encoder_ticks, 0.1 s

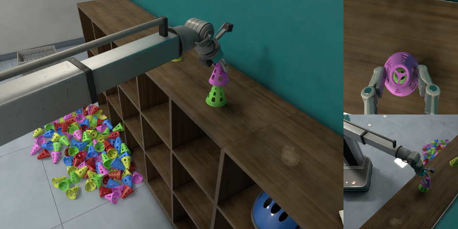R joints -59 234 234 0 -52 0, 606 913 435, 32 53 -78, 85 -52 -1, 36. Torso joints 748. Camera 672 55 899, -21 76 -62, 97 26 -1
1381,234,234,2051,1461,2049,36,748

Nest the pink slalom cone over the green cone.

1380,234,234,2051,1462,2049,27,741
